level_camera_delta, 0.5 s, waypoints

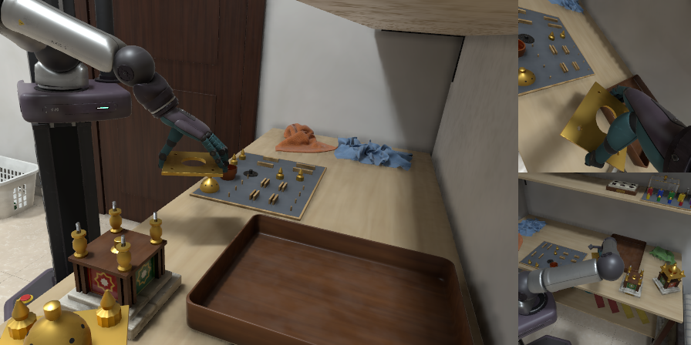R -125 298 767, -1 100 1, 99 1 17, 96, tips 16 -18 119, 20 117 116, 4 114 122, -13 116 116, -28 107 101. Camera 472, 3 37 93, 100 -8 0

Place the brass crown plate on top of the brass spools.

R448479362499533500500t498523505i500490504m501490501r500494502l500500500
